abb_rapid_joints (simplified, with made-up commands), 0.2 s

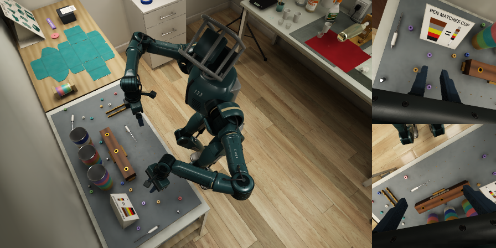R joints 120 5 -92 78 -60 97 -105, 414 46 327, 0 0 -100, 0 100 0, 110. L joints 127 78 -126 122 -104 68 65, 453 352 174, 46 3 -89, 29 -95 11, 26. Torso joints 359. Base. Camera 408 753 1287, -17 -51 -84, -95 32 -1
T_ROB_R: MoveAbsJ [120.3,4.9,-92.0,78.3,-60.4,96.6,-105.4], v10, fine, tool0;
T_ROB_R: g_MoveTo 110.0;
T_ROB_L: MoveAbsJ [127.3,78.0,-126.1,122.1,-104.2,68.3,64.6], v10, fine, tool0;
T_ROB_L: g_MoveTo 25.6;
Set_torso [359.4];
Set_base [0.0,0.0,0.0];

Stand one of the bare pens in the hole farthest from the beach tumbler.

T_ROB_L: MoveAbsJ [129.6,76.7,-128.1,122.1,-107.1,69.8,63.3], v80, fine, tool0;
